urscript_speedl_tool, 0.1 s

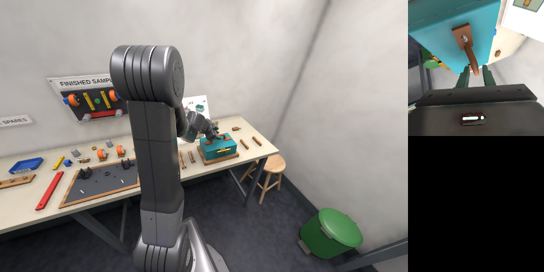R 80 472 618, 55 71 45, -29 -34 89, 29. Base. Camera 613, 0 61 79, 100 0 0

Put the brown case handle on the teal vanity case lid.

speedl(in_tool([0.000, 0.000, 0.000, 0.00, 0.00, 0.00]), a=5)
rq_move(182)
set_base([0.000, 0.000, 0.00])
